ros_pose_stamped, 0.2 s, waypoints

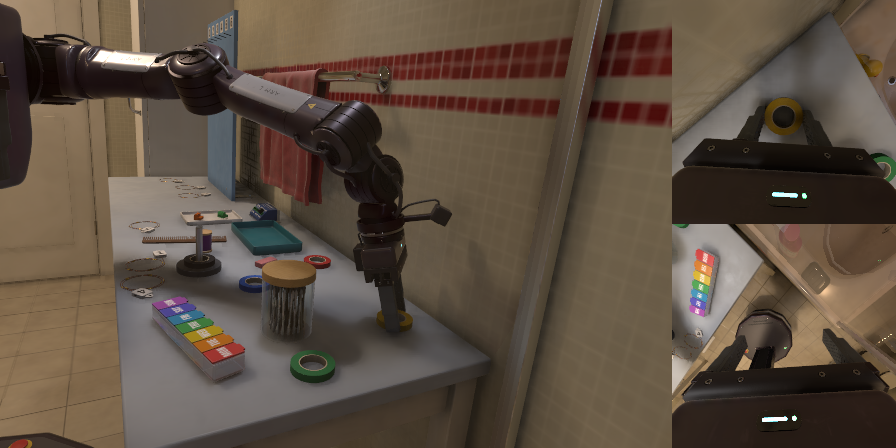R 418 -218 244, 0 0 -100, 0 -100 0, 110. L 734 180 15, 26 1 -97, 1 -100 0, 53. Base. Camera 791 -436 316, -24 93 -26, 96 27 8
right_pose: {position: {x: 0.4183, y: -0.2179, z: 0.2439}, orientation: {x: -1.000, y: 0.000, z: 0.001, w: 0.000}}
right_gripper: {position: 0.1100}
left_pose: {position: {x: 0.7342, y: 0.1804, z: 0.0151}, orientation: {x: -0.991, y: -0.003, z: -0.130, w: 0.003}}
left_gripper: {position: 0.0535}
base: {forward: 0.0000, left: 0.0000, turn_left: 0.000}

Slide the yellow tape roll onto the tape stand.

right_pose: {position: {x: 0.4180, y: -0.2176, z: 0.2441}, orientation: {x: -1.000, y: 0.000, z: 0.000, w: 0.000}}
left_pose: {position: {x: 0.7321, y: 0.1810, z: 0.0152}, orientation: {x: -0.992, y: -0.008, z: -0.127, w: 0.003}}
left_gripper: {position: 0.0446}
base: {forward: -0.0002, left: -0.0001, turn_left: 0.000}
